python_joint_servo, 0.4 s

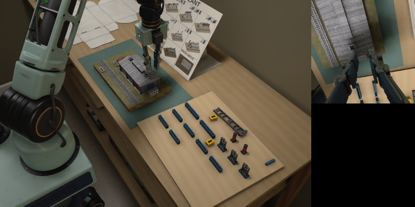R joints -25 37 2 99 -1 44 -61, 489 226 139, 0 1 -100, 100 -3 0, 22. Torso joints 425. Base. Camera 22 -524 871, 37 58 -73, 83 -55 -2
arm.servo_j([-0.433, 0.638, 0.030, 1.732, -0.022, 0.767, -1.071])
arm.gripper.move(0.022)
torso.move(0.425)
base.move(0.000, 0.000, 0.000)

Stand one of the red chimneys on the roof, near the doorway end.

arm.servo_j([-0.244, 0.624, 0.029, 1.780, -0.028, 0.735, -1.243])
